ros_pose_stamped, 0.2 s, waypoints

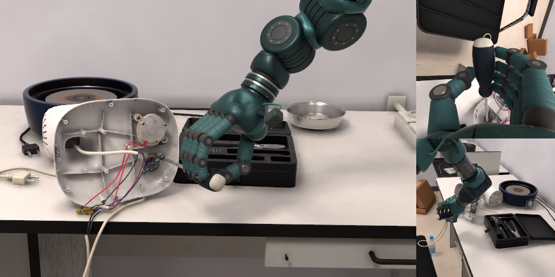R 398 397 117, -36 53 -77, -22 75 62, 24, tips 0 -23 145, 35 18 146, 12 19 146, -12 18 146, -35 16 146. Camera -571 403 510, 94 -1 -33, 0 -100 2
pose: {position: {x: 0.3981, y: 0.3967, z: 0.1169}, orientation: {x: 0.167, y: -0.925, z: -0.310, w: 0.141}}
gripper: {position: 0.0238}
thumb: {thumb_x: 0.0000, thumb_y: -0.0235, thumb_z: 0.1446}
index: {index_x: 0.0345, index_y: 0.0185, index_z: 0.1462}
middle: {middle_x: 0.0115, middle_y: 0.0194, middle_z: 0.1456}
ring: {ring_x: -0.0115, ring_y: 0.0177, ring_z: 0.1463}
little: {little_x: -0.0345, little_y: 0.0158, little_z: 0.1463}

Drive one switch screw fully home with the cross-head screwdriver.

pose: {position: {x: 0.3968, y: 0.4008, z: 0.1193}, orientation: {x: 0.192, y: -0.971, z: -0.109, w: 0.097}}
gripper: {position: 0.0092}
thumb: {thumb_x: 0.0000, thumb_y: 0.0040, thumb_z: 0.1333}
index: {index_x: 0.0345, index_y: 0.0062, index_z: 0.1418}
middle: {middle_x: 0.0115, middle_y: 0.0051, middle_z: 0.1403}
ring: {ring_x: -0.0115, ring_y: 0.0068, ring_z: 0.1423}
little: {little_x: -0.0345, little_y: 0.0059, little_z: 0.1428}
